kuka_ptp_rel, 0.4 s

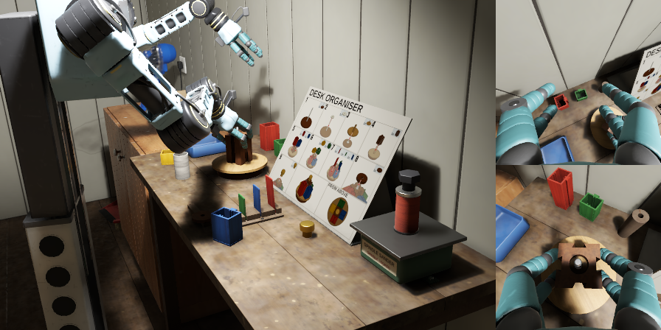R joints 34 -7 -79 83 7 -64 131, 386 226 109, 46 45 -77, 71 -71 0, 50, tips 19 -32 130, 19 34 131, -19 34 131, -19 -33 131. L joints -18 62 30 132 63 -73 108, 469 360 329, 67 -11 -73, -15 -99 1, 65, tips 19 41 131, 19 -41 131, -19 -41 131, -19 41 131. Torso joints 851. Base. Camera 219 -1254 567, 12 93 -34, 99 -15 -5

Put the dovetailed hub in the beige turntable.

R: PTP_REL {A1 1.36, A2 0.45, A3 1.66, A4 4.82, A5 1.70, A6 -4.80, A7 -1.03}
R: GRIP(60.5)
R: SET_thumb({thumb_x 0.1, thumb_y -19.2, thumb_z 2.4})
R: SET_index({index_x 0.0, index_y 26.6, index_z 4.1})
R: SET_middle({middle_x 0.0, middle_y 26.3, middle_z 4.1})
R: SET_ring({ring_x 0.0, ring_y -25.2, ring_z 4.0})
L: PTP_REL {A1 11.04, A2 14.26, A3 -18.67, A4 -16.50, A5 17.63, A6 3.04, A7 -20.22}
L: GRIP(65.8)
